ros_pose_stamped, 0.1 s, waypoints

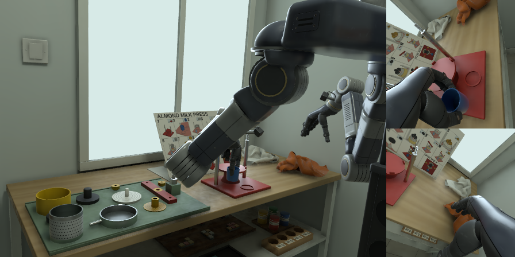R 416 -348 222, 0 0 -100, 100 0 0, 96, tips 15 -12 123, 21 106 124, 4 106 125, -13 107 122, -28 104 102. L 486 -5 98, 0 1 -100, -69 73 1, 40, tips 15 -18 124, 24 -73 125, 7 -73 125, -10 -42 56, -22 -42 51. Base. Camera -409 696 452, 85 -49 -18, -49 -87 6
right_pose: {position: {x: 0.4158, y: -0.3479, z: 0.2222}, orientation: {x: -0.707, y: -0.707, z: 0.001, w: 0.000}}
right_gripper: {position: 0.0960}
right_thumb: {thumb_x: 0.0149, thumb_y: -0.0120, thumb_z: 0.1231}
right_index: {index_x: 0.0211, index_y: 0.1056, index_z: 0.1242}
right_middle: {middle_x: 0.0039, middle_y: 0.1063, middle_z: 0.1253}
right_ring: {ring_x: -0.0125, ring_y: 0.1067, ring_z: 0.1216}
right_little: {little_x: -0.0282, little_y: 0.1044, little_z: 0.1022}
left_pose: {position: {x: 0.4861, y: -0.0052, z: 0.0975}, orientation: {x: 0.370, y: -0.929, z: -0.005, w: 0.000}}
left_gripper: {position: 0.0403}
left_thumb: {thumb_x: 0.0150, thumb_y: -0.0176, thumb_z: 0.1241}
left_index: {index_x: 0.0236, index_y: -0.0729, index_z: 0.1255}
left_middle: {middle_x: 0.0066, middle_y: -0.0729, middle_z: 0.1254}
left_ring: {ring_x: -0.0101, ring_y: -0.0420, ring_z: 0.0562}
left_little: {little_x: -0.0218, little_y: -0.0415, little_z: 0.0510}
base: {forward: 0.0000, left: 0.0000, turn_left: 0.000}

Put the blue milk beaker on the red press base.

right_pose: {position: {x: 0.4156, y: -0.3475, z: 0.2223}, orientation: {x: -0.707, y: -0.707, z: 0.001, w: 0.000}}
left_pose: {position: {x: 0.4913, y: -0.0646, z: 0.0901}, orientation: {x: 0.313, y: -0.950, z: -0.001, w: -0.001}}
left_gripper: {position: 0.0255}
left_thumb: {thumb_x: 0.0160, thumb_y: -0.0316, thumb_z: 0.1217}
left_index: {index_x: 0.0228, index_y: -0.0662, index_z: 0.1242}
left_middle: {middle_x: 0.0065, middle_y: -0.0678, middle_z: 0.1233}
left_ring: {ring_x: -0.0102, ring_y: -0.0421, ring_z: 0.0561}
left_little: {little_x: -0.0214, little_y: -0.0414, little_z: 0.0510}
base: {forward: -0.0004, left: 0.0005, turn_left: 0.000}
